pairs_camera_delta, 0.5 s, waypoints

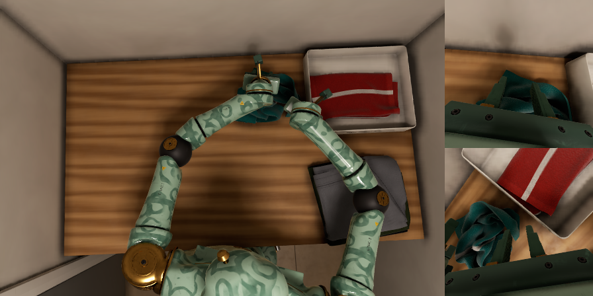R 258 -126 1155, 16 -20 97, 82 57 -2, 28. L 136 -251 1199, 14 -47 87, 99 14 -8, 45. Base. Camera 2025, 0 -14 -99

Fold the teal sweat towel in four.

R: position x=-17 y=+2 z=+18 rotation rx=-2.2 ry=+1.2 rz=-6.6 | L: position x=-1 y=-19 z=+22 rotation rx=+3.8 ry=-1.8 rz=+6.7 | base forward=+0 left=+0 turn_left=+0.0
